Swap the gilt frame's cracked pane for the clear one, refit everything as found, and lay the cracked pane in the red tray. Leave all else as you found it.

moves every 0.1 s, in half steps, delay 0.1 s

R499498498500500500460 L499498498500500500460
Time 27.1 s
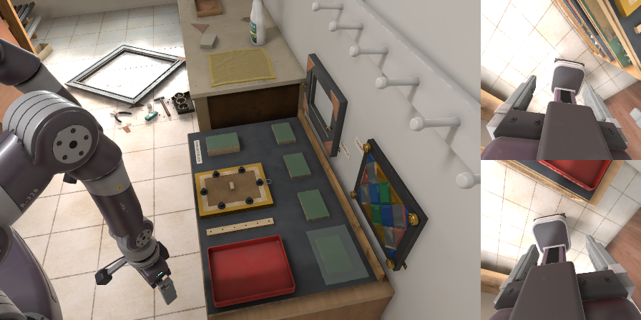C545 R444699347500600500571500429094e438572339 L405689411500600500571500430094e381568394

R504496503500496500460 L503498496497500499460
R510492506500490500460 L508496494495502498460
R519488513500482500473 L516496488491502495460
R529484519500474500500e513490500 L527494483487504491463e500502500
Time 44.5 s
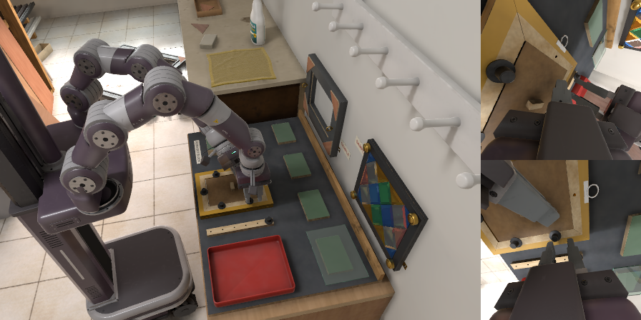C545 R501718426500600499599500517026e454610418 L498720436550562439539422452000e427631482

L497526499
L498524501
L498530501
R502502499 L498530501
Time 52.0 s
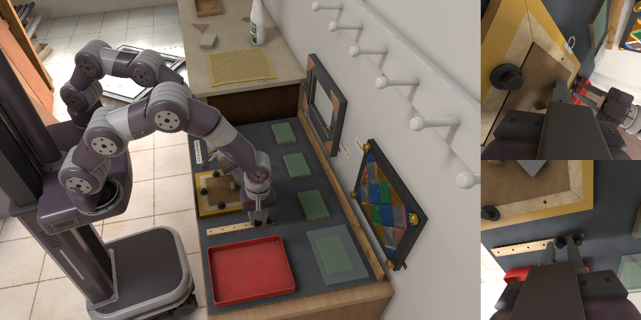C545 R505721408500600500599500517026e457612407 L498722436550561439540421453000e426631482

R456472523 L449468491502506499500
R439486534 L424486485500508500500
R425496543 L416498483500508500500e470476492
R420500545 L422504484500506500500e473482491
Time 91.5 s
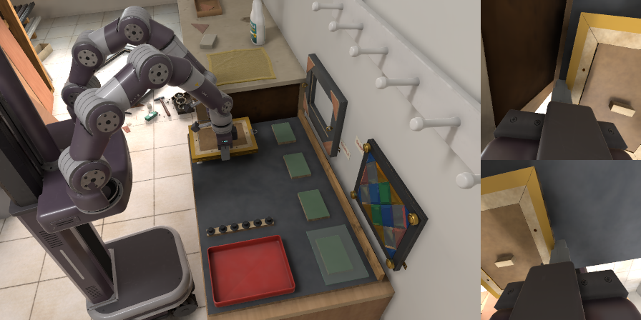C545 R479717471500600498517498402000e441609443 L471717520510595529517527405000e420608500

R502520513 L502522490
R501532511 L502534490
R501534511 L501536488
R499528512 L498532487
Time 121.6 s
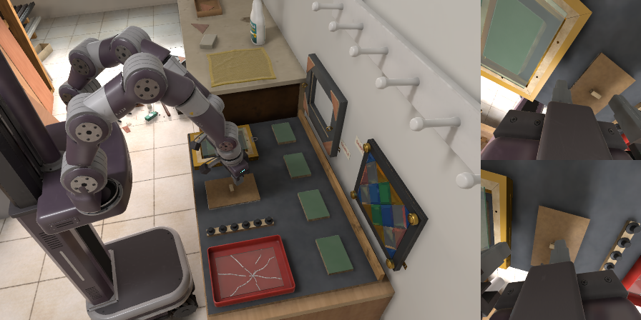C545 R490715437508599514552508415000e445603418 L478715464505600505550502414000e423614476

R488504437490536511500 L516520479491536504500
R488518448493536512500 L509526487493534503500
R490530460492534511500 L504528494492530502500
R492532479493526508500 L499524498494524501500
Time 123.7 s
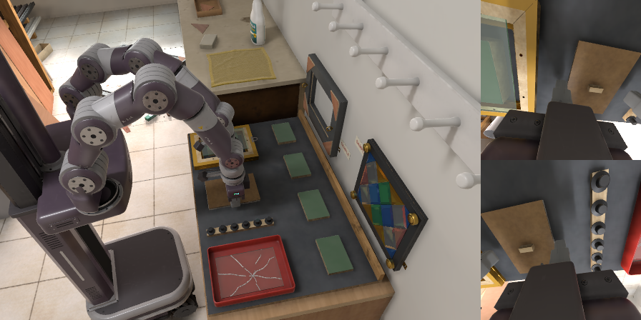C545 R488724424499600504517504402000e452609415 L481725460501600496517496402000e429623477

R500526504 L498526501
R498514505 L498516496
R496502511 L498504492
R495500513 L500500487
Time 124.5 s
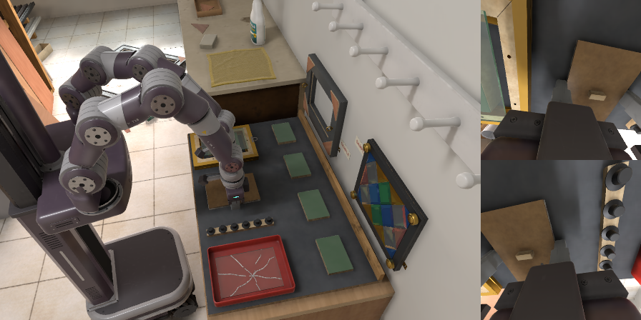C545 R487729426500600504518504402000e453611417 L481729458500600497519497402000e430626475

R496468511 L500470491
R495448513 L500446496
R494436520 L497434504
R492442539 L497440521
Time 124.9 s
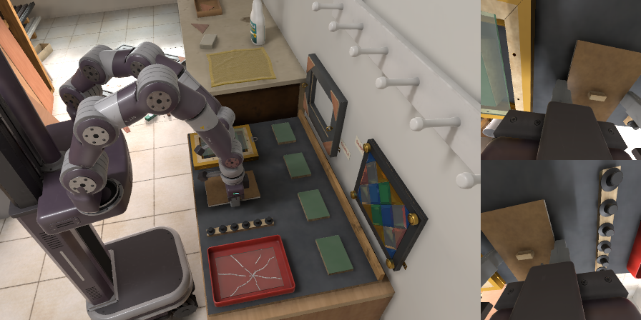C545 R487721426500600504518504402000e448605416 L481723459500600497518497402000e428620476

R490458558 L495456540
R489476579 L492474562
R486488591 L489486574
R483496599 L488494581
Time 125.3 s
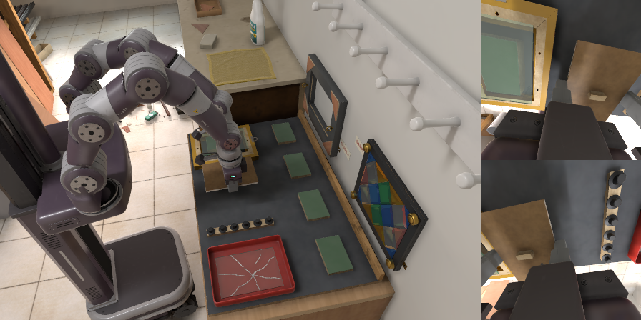C545 R486715437499600503518503402000e445603423 L479716470501600497518497402000e425614484

R484496601 L486496582
R484496601504500498500 L486496582
R486494600 L486496582497502499500
R486496600 L489494583
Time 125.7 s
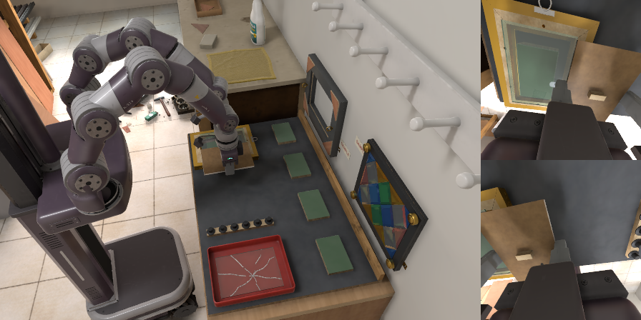C545 R482715456499600502518503402000e443605433 L477716489501600497518497402000e423612494

R486496600 L488496581
R486496596 L488496577
R488494586 L488498568
R489498565 L491500546
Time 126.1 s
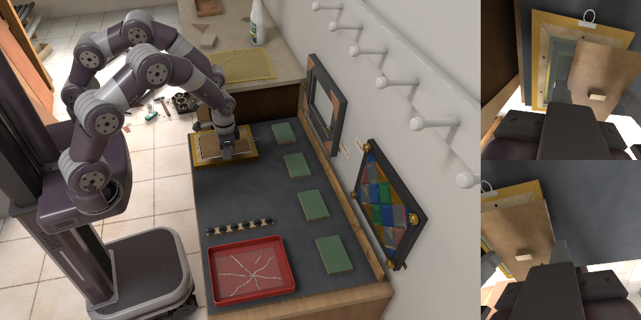C545 R480715474499600502518502402000e441609443 L474715506501600496517496402000e422611503

R493502546 L493504528
R495502527
L498500496
hold
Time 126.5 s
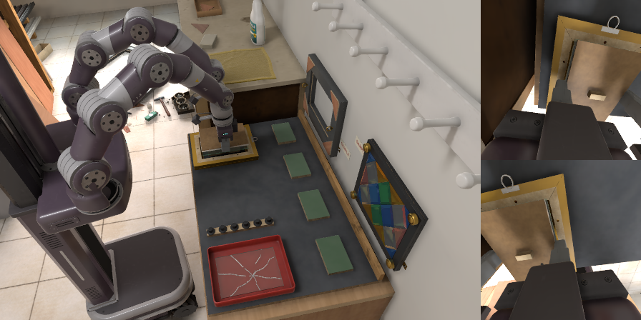C545 R478716480499600503518503402000e441610445 L473716513501600497517497402000e422611505

hold
L500496491
hold
hold
R500494509504500498500
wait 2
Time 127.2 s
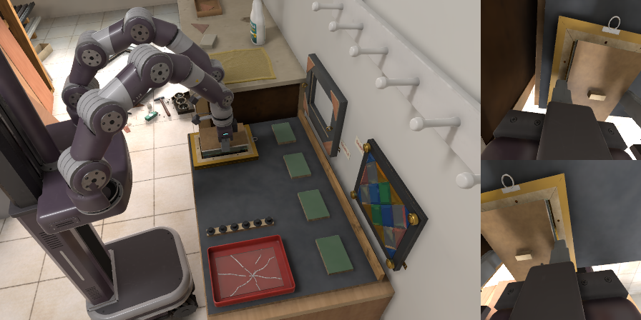C545 R478715480499600503518503402000e441610445 L473716513501600497517497402000e422611505

R503504510 L502506490
R504512509 L505516491
R504516509 L505518491
R503514510 L502516490
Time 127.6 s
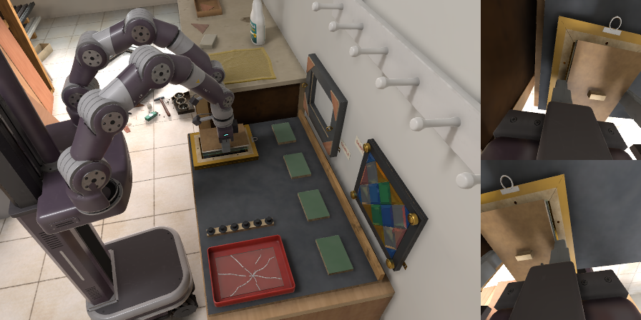C545 R479718480499600503518503402000e442612446 L474718513501600497517497402000e423613506

R500506509 L500508491
hold
hold
R500496504 L500500496
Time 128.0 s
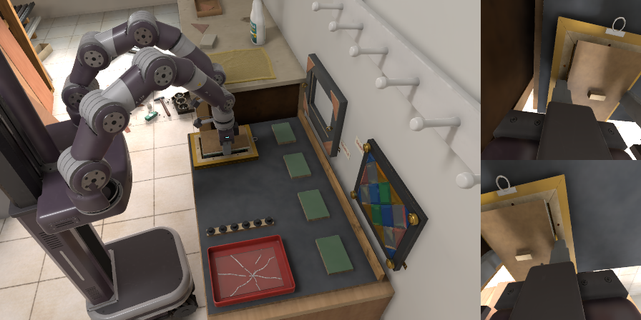C545 R479719480499600503518503402000e443613446 L474720513501600497517497402000e424614506

R500496500 L498498501
R502494495 L498496505
R498492487 L494494510
R484496485 L480496505
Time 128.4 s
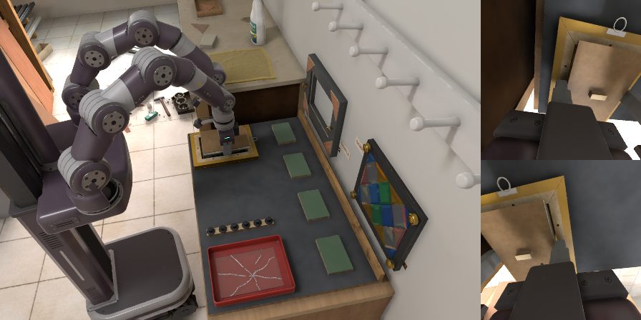C545 R480719479499600504518504402000e442612445 L474720514501600496517496402000e423614507

R465500488500500500500 L463500498
R451504490497500499500 L449504491503500501500
R445506491 L442506490
R449506491497500499500 L451506490503500501500
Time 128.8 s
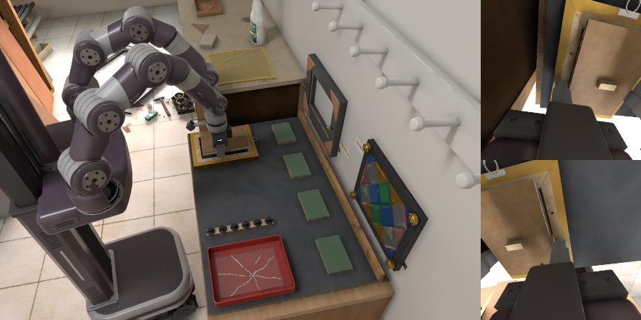C545 R471720477500600503518503402000e438609445 L465721513501600497517497402000e419610506

R462504494 L463504493
R479502501 L480502492
R492500506 L495500489
R496498511 L500498487
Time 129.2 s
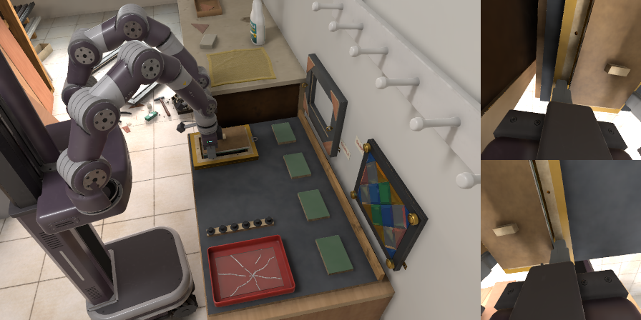C545 R466720477500600502518502402000e436608446 L460722512500600497517497402000e418609505

R498498510 L500498487
R498498505
L500498496500500500500
R499498498 L500498500
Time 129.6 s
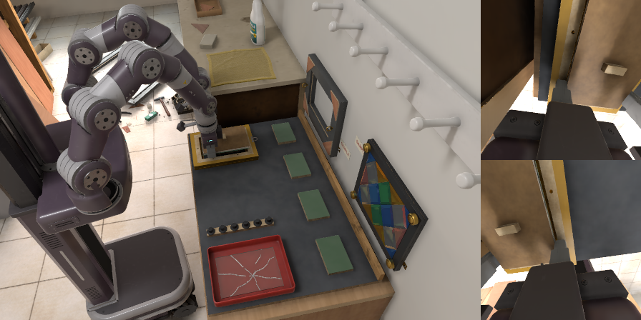C545 R466720478500600502518502402000e436608446 L460721511500600498517498402000e418609504

R504498494 L501498506
R522498494 L519498511
R543498502 L541498511
R565500506 L566500513
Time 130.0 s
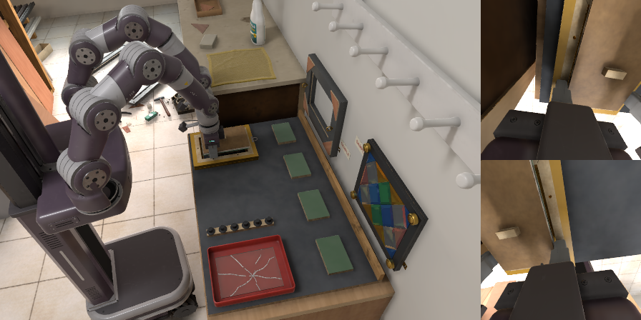C545 R470720478500600502518502402000e438609446 L464721513500600498517498402000e420611506

R580500510 L580500515
R585500510 L583498516
R581498512 L580498515
R566496508 L563498512
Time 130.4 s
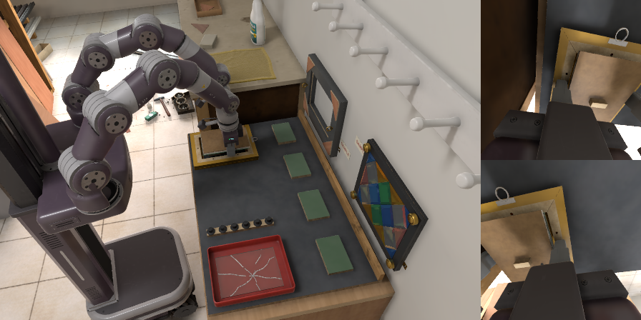C545 R487721480499600502518502402000e447617446 L481722516499600497517498402000e428620507

R547498506 L546498507
R523498507 L524496499
R504498509 L509498491
R496498511 L503498488
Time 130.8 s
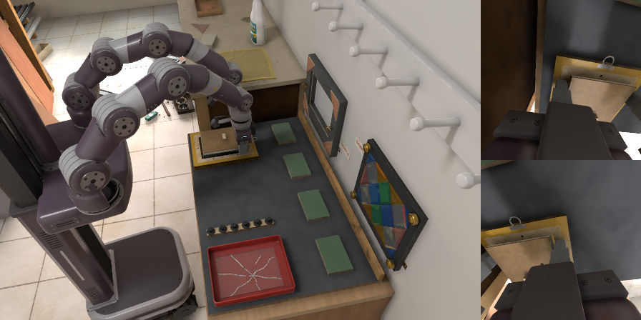C545 R494720482500600502518502402000e450621447 L488721516500600498517498402000e431624507

R496498511 L501498488
R497498508
R498498505500500500500 L499498494
hold
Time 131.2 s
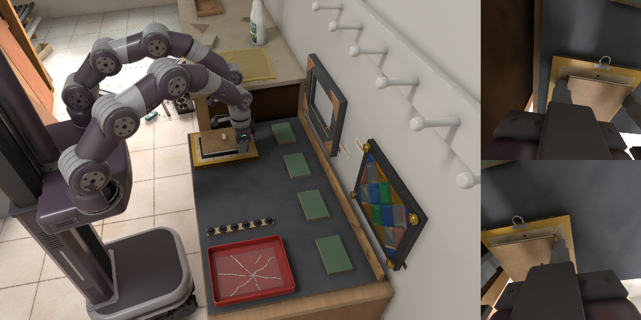C545 R493720483500600501518501402000e450621448 L488722516500600498517498402000e431624507

hold
R497498504 L498498496
R497496499 L498498501
R499494494 L498496505
R498492487 L496494511
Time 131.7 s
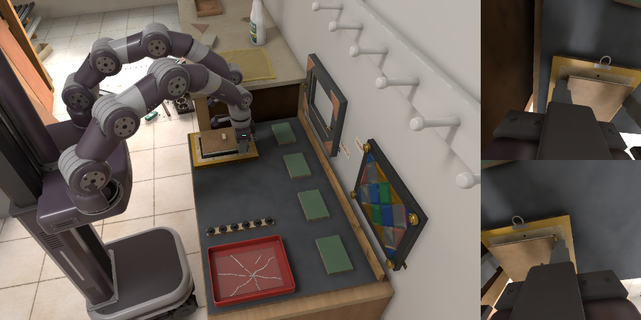C545 R493720482500600502518502402000e450621447 L488721516500600498517498402000e431624507

R490494485 L484492512504500498500
R480494481 L469490510507500497500
R466490470 L455488513517500494500
R455488462498500501500 L445486520527500491500
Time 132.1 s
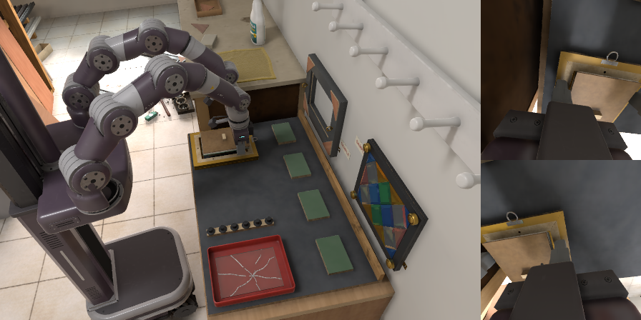C545 R490719478500600502518502402000e448617445 L483720519503600504518503402000e427618507

R450488460 L442484521533502491500
R452490461497500499500 L445484520531502492500
R463492469 L457488516523500493500
R475494481498498501500 L471492509516500497500
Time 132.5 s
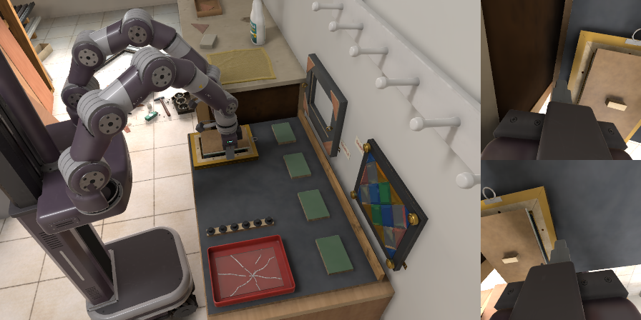C545 R481717471501600501518501402000e442609441 L472717523509597523518522404000e420610503

R489496492 L485496505510500497500
R496498497498500501500
hold
hold
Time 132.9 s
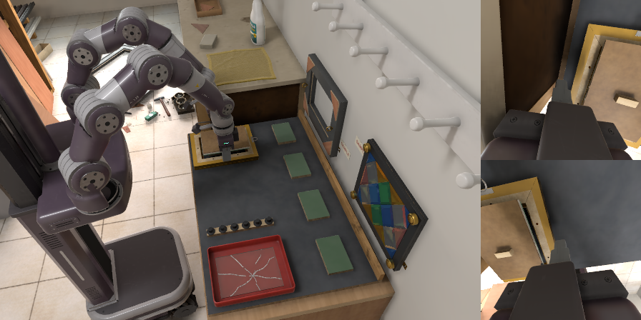C545 R480717470500600500518500402000e442609441 L470717524510596527518525405000e418609502

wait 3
R499498498 L499498498
hold
L499498498
R499498498 L499498498
hold
R499500498 L499500498
R497510499 L499508498
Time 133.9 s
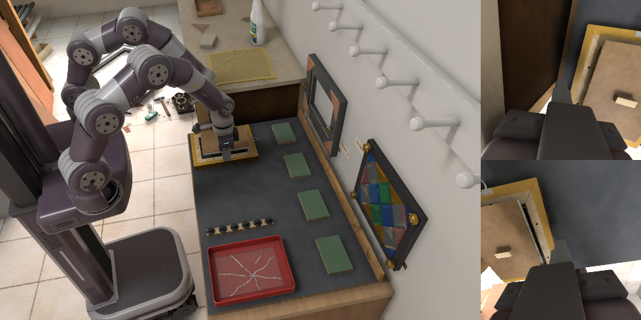C545 R480717469500600500518500402000e442609441 L471717523510596528518525405000e418610501

R497522499 L499520498
R496534502 L498532496
R496540502 L498538496
R498534501 L498534496
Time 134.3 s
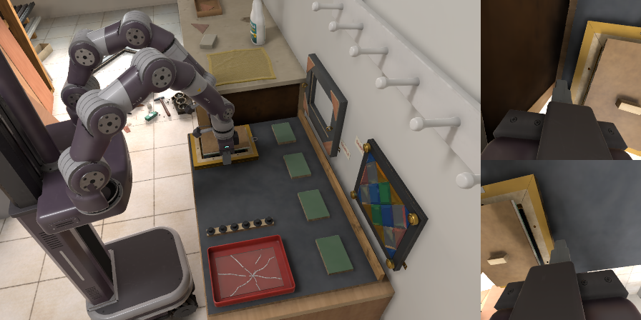C545 R480723470500600500518500402000e444613443 L471723523510596527518525405000e421614501

R498524501 L498524496
R497512504 L499512494500500500500
R495504509 L500502491
R496498515 L502498486
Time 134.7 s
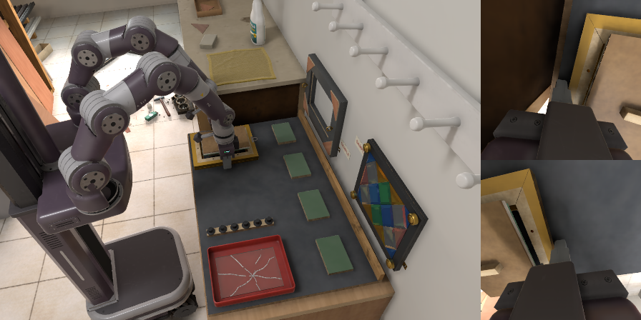C545 R479727471500600500518500402000e445615444 L471727522510596528518526405000e422616501

R496498515 L500498482
R497498512 L502498486
R499496512 L505496487
R509488509498502496500 L514494489494502496500
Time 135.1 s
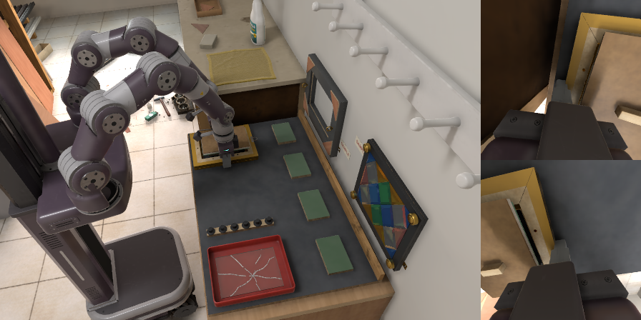C545 R479727472500600498518498402000e445616445 L471727521509595528518527405000e423616500

R520478508495502494500 L525492488490502494500
R520472508497500493500 L523490489489502492500
R511474510498500492500 L514490489489500492500
R502482514 L505490493492500493500
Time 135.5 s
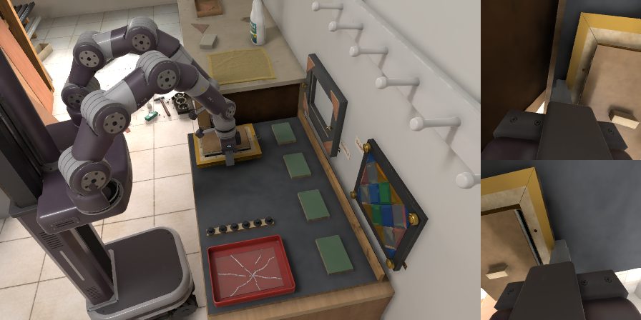C545 R483723471504600493517492402000e444615445 L475726520513596524518521404000e423616501

R498488519 L501492497
R496494520 L499494498
R498494519 L499496498
R499494516
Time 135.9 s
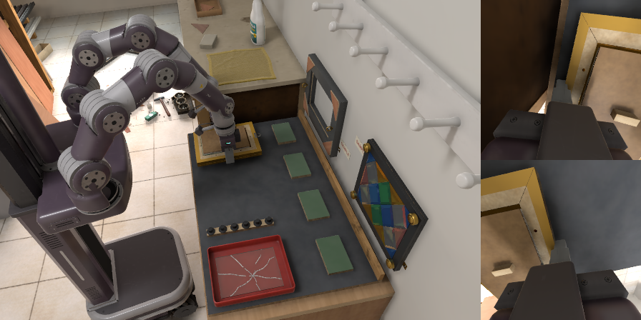C545 R482723473505600492517492402000e443615446 L475726522515596522518520404000e422615503

hold
L502496490
R498496510
R498496510505500497500 L504490489501500497500
R498494510509500496500 L502486490505500496500
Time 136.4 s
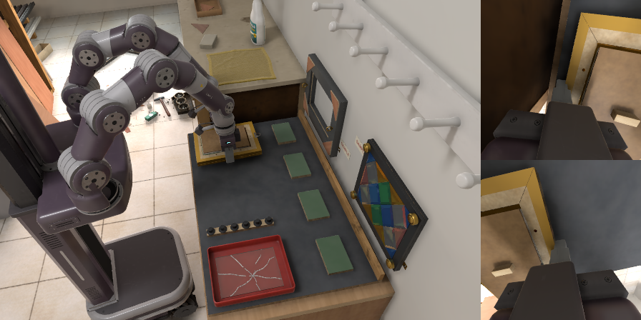C545 R482723473505600492517492402000e443615446 L475725522515596523518521404000e422615503

R499492512513500496500 L502482490506500495500
R498492510513500496500 L501480488505500493500
R494494510512500497500 L497484488
R488494508 L489490487
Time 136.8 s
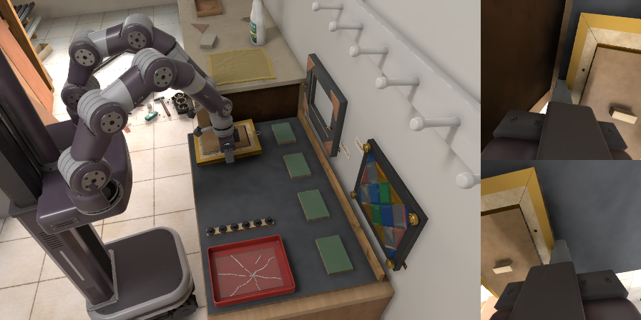C545 R482723473508600498517497401000e442613445 L474723522518594528519525405000e420614501

R485494510 L485496487499500498500
R485494510 L487496486
R489494510 L492496488
hold
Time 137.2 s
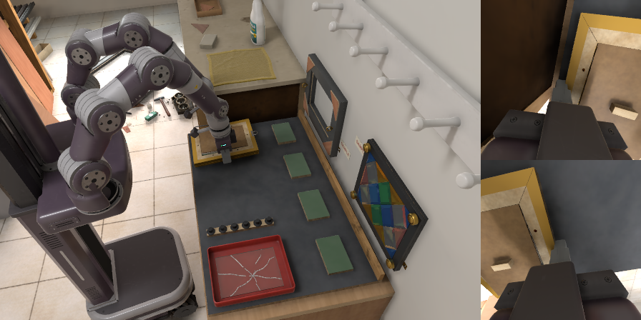C545 R479723473508600498517497401000e441612445 L471723522518594529519526405000e419613500

R498490510504500503500 L501492488496500502500
R498484510503500505500 L501486488496500506500
R498476510503500507500 L501478488495500507500
R498472510504498509500 L501474488495500507500
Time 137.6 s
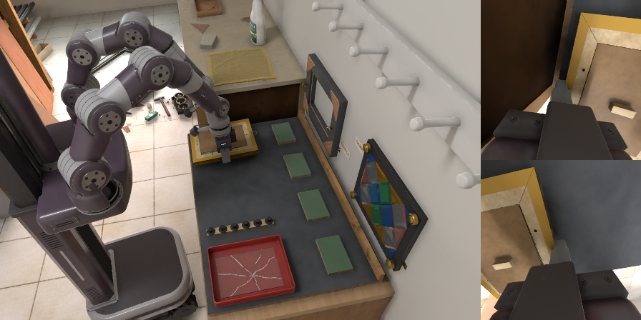C545 R479721473504600497517497401000e441611444 L471721522514595528518526405000e419612500

R499470512503500507500 L502472490496500506500
R501472511503500505500 L504474489495500504500
R503476512 L504478489
R503480512 L504484489
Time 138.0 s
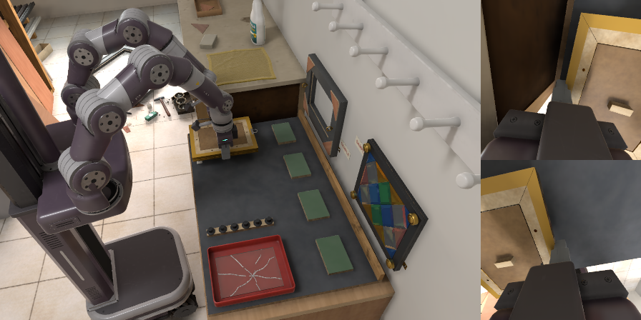C545 R479717473500600497517497402000e441610443 L472716522510596527516525405000e419610501

L504490489
L502492490
hold
hold
hold
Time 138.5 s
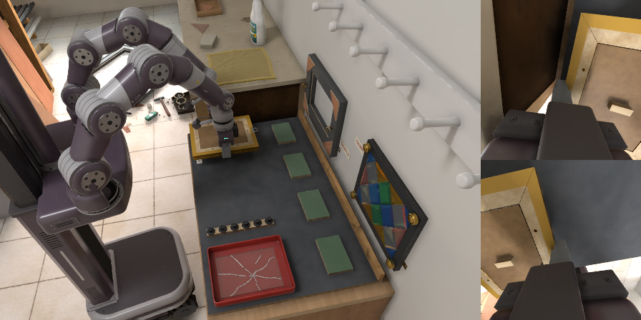C545 R479716473500600497517497402000e441610443 L472716522510596527517525405000e419609501

R500492496 L503494474
R503492479 L506494457
R508494456 L509494436499500498500
R510494438 L511494417
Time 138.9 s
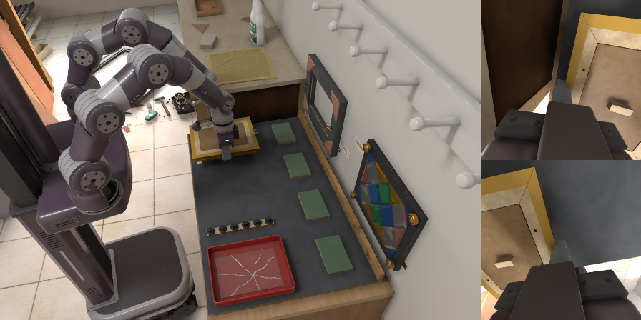C545 R480716467500600497517497402000e442608440 L473716516510596528517526405000e419610497

R512494423506500499500 L516494404
R513494416 L517494396497500499500
R514494413 L518494394
R514494413 L518494394
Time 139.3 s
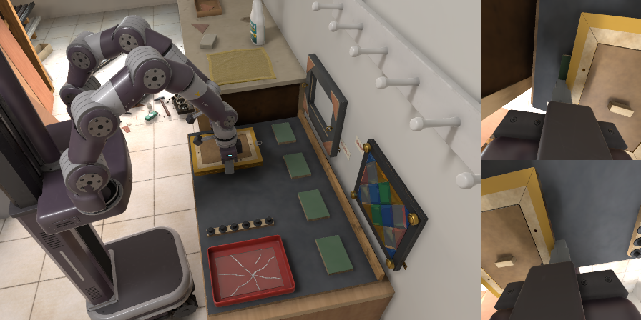C545 R484716449500600498518498402000e444605430 L476716498509595529517527405000e421612487

R512494414503500501500 L516494395
R510494415 L516494395496500497500
R511496417504500500500 L517494396
R511500421 L517498401
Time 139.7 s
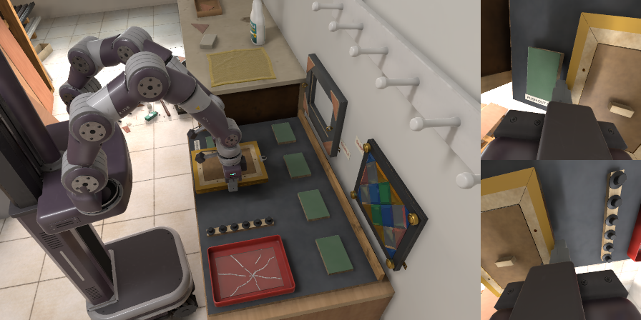C545 R487716430500600499518499402000e446603419 L479716478509595529517528405000e422615477

R508512438 L514510418
R504526458 L510524438
R499538480 L505536460
R498540496 L504540476
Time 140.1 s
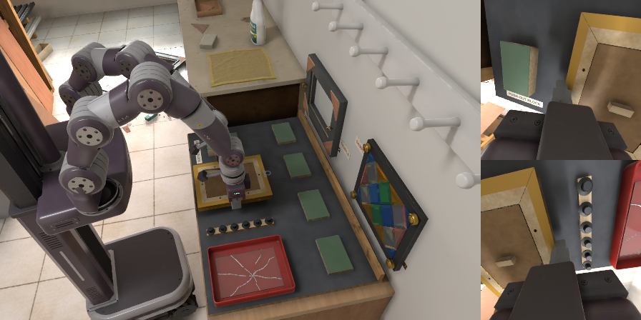C545 R489721418501600499518499402000e450607413 L480721467509595529517527405000e425622470

R495532504 L502530486496502497500
R497520508 L501518488
R497508508503500501500 L501506488
hold
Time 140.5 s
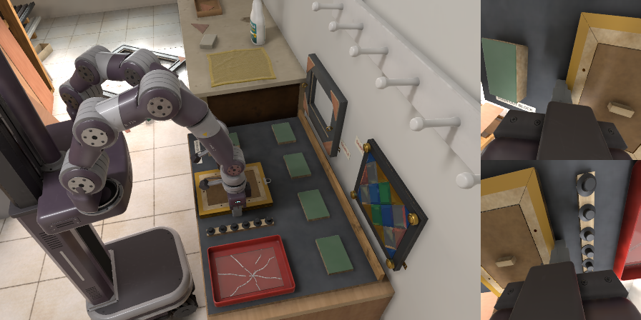C545 R489727418500600499518499402000e453610413 L480727467509595529517528405000e427626469

hold
R496496502 L500496496
R497496495 L498494501
R499494489 L497492508
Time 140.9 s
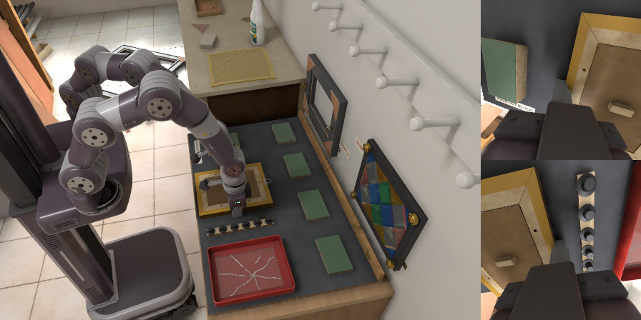C545 R489727417500600499518499402000e453610413 L480727467509595529517527405000e426625470

R501492488 L497490512
R498490492500494500500 L496478511
R499488498500486500500 L496464506
R498482501500478500500 L493452508494500501500
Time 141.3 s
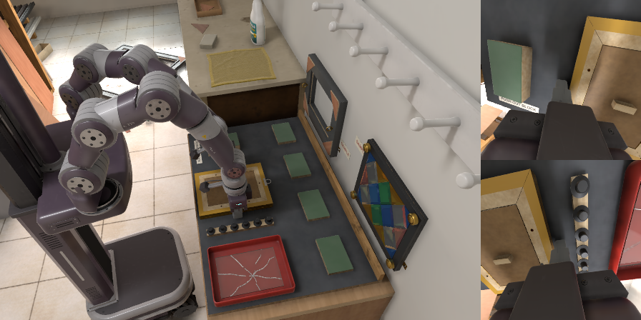C545 R489726415500600500522500403000e452609411 L480722468510596528517526405000e425622471

R498476501500470500500 L485452516487500502500
R498474501500466500500 L475462527477500502500
R496474500500464500500 L465474534470500501500
R495474498500462500500 L462480541465500501500
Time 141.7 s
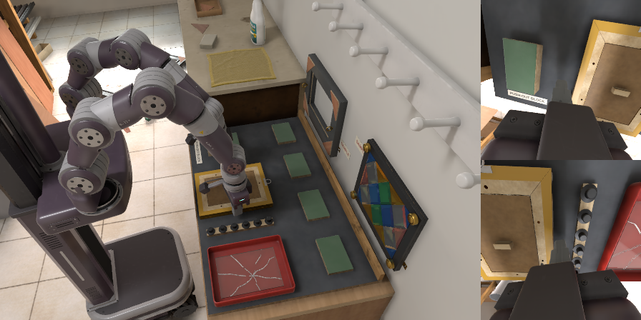C545 R489721415500600500544500410000e450606411 L476715473509599513516512402000e420612479

R491476495500462500500 L460480541464500504500
R484482490500462500500 L461482543462500505500
R481488487500462500527 L461484543462500505500
R478492486500462500500e495486494 L464482540464500504500e491494536
